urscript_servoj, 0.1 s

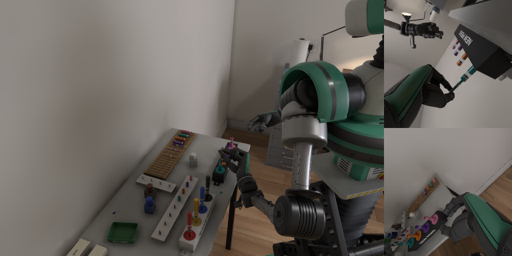R joints 32 14 -44 71 84 -47 31, 472 106 104, -42 86 -30, 87 29 -40, 26, tips 15 27 124, 24 67 125, 6 68 125, -10 40 67, -21 39 60. L joints -47 19 -1 108 23 51 -111, 300 320 140, 73 58 37, -62 78 -1, 0, tips 16 -38 124, 17 -55 126, 7 -45 63, -10 -43 56, -22 -42 50. Torso joints 323. Base. Camera -564 687 840, 81 -23 -54, -27 -96 0
servoj([0.5607, 0.2381, -0.7739, 1.2406, 1.4643, -0.8272, 0.5462]) # right
rq_move(187) # right
set_thumb([0.015, 0.027, 0.124]) # right
set_index([0.024, 0.067, 0.125]) # right
set_middle([0.006, 0.068, 0.125]) # right
set_ring([-0.010, 0.040, 0.067]) # right
set_little([-0.021, 0.039, 0.060]) # right
servoj([-0.8235, 0.3358, -0.0211, 1.8851, 0.4011, 0.8896, -1.9433]) # left
rq_move(255) # left
set_thumb([0.016, -0.038, 0.124]) # left
set_index([0.017, -0.055, 0.126]) # left
set_middle([0.007, -0.045, 0.063]) # left
set_ring([-0.010, -0.043, 0.056]) # left
set_little([-0.022, -0.042, 0.050]) # left
set_torso([0.323])
set_base([0.000, 0.000, 0.0000])

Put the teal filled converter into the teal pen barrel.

set_index([0.023, 0.067, 0.125]) # right
set_little([-0.021, 0.039, 0.059]) # right
servoj([-0.7988, 0.3320, -0.0330, 1.8397, 0.3921, 0.9107, -1.9354]) # left
set_thumb([0.017, -0.049, 0.121]) # left
set_index([0.019, -0.043, 0.121]) # left
set_ring([-0.010, -0.043, 0.055]) # left
set_little([-0.021, -0.041, 0.051]) # left
set_base([0.000, 0.000, -0.0002])
